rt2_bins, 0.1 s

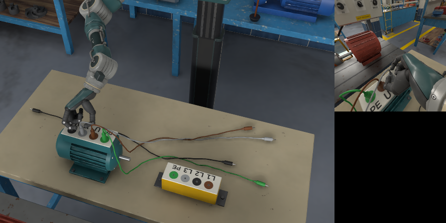R 723 -272 191, 57 30 -77, 48 -88 1, 10, tips 20 29 106, 19 64 106, 6 43 71, -10 40 63, -21 40 57. Base. Camera 1405 207 1163, -64 -18 -75, -27 96 0

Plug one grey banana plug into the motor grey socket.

0 128 128 128 128 128 128 222 128 128 128 128 128 128 128 128 128 128 128 129 128 128 129 128 128 128
